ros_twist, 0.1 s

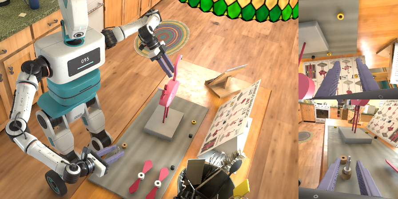R 556 -159 55, -1 96 -29, 100 1 -2, 40. L 454 334 199, 64 20 -74, -32 95 -2, 40. Base. Camera 1179 -774 1148, -46 60 -66, 74 67 9

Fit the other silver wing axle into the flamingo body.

right_twist: {linear: {x: 0.000, y: 0.001, z: -0.004}, angular: {x: 0.00, y: 0.00, z: 0.00}}
right_gripper: {position: 0.000}
left_twist: {linear: {x: 0.000, y: 0.000, z: 0.000}, angular: {x: 0.00, y: 0.00, z: 0.00}}
left_gripper: {position: 0.040}
cmd_vel: {linear: {x: 0.000, y: 0.000}, angular: {z: 0.00}}
